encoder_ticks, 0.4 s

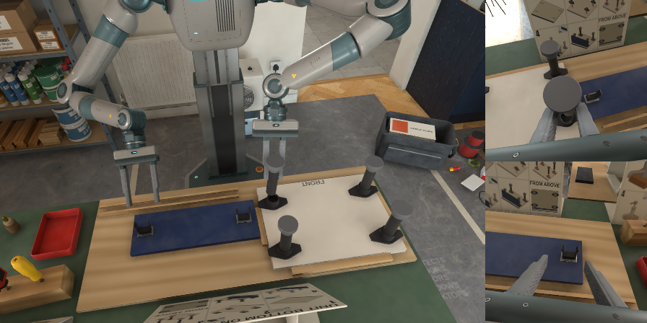R joints 14 47 -38 123 9 -67 -123, 601 -291 960, 75 3 -66, -1 -100 -5, 76. L joints 95 32 -122 120 38 -61 -77, 632 116 1039, 57 -12 -81, -12 -99 6, 30. Torso joints 874. Base. Camera 1227 -32 1749, -68 7 -73, 13 99 -3
2211,2582,1614,3452,2146,1286,646,76,3134,2412,662,3415,2482,1350,1174,30,874,0,0,2048

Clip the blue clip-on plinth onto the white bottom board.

2204,2587,1603,3445,2112,1296,635,76,3134,2400,651,3418,2467,1326,1167,0,874,0,0,2048
